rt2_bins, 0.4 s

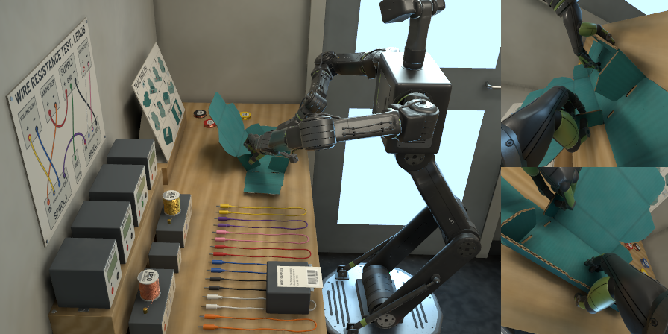R 398 -173 14, -2 0 -100, 99 -13 -1, 62, tips 15 23 124, 22 106 124, 5 94 121, -13 106 121, -29 104 102. L 530 -38 53, 51 -24 -83, 12 97 -20, 0, tips 15 -37 106, 20 -51 107, 6 -45 63, -10 -43 56, -22 -42 51. Base. Camera 487 1630 1051, 2 -85 -53, -100 -2 0

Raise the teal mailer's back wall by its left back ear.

0 128 128 128 128 128 128 95 128 128 128 128 131 127 126 130 127 128 128 128 128 128 128 110 147 123 129 127 136 254 128 128 128 128 128 128 128 128 128 128 128 128 128 128 128 128 128 128
